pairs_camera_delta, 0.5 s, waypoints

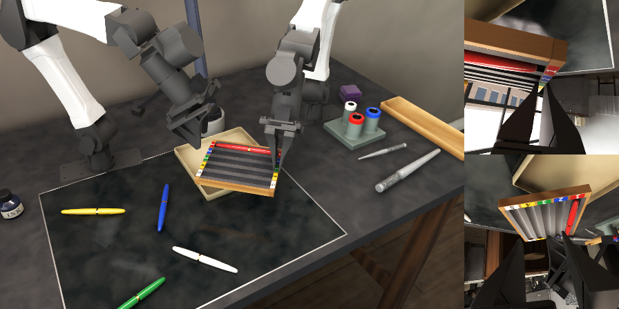R -71 -38 826, 59 68 43, 19 -63 75, 52. L 98 23 841, -17 99 -2, 97 16 -19, 9. Camera 645, -1 -77 -64

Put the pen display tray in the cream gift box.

R: position x=-67 y=+10 z=-25 rotation rx=+0.0 ry=+7.9 rz=+6.2 grip=+22 | L: position x=-33 y=-7 z=+23 rotation rx=+0.3 ry=+14.3 rz=+12.5 grip=-9
